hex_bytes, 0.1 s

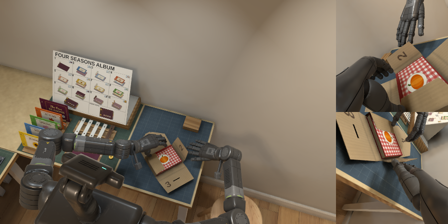R 213 1437 712, 11 97 22, -90 0 45, 29, tips 56 104 75, 27 143 98, 4 153 101, -18 145 97, -40 122 86. L -27 1417 748, 31 93 19, -80 37 -47, 75, tips 14 -2 125, 21 -92 125, 4 -92 125, -12 -92 122, -28 -93 108. Camera 1473, 1 82 57, 100 -2 0

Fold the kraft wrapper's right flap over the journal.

8798807CE800800800B3E800800800800800800800800800800800800800800800800800800800800800327800800800800800800800800800800800800800800800
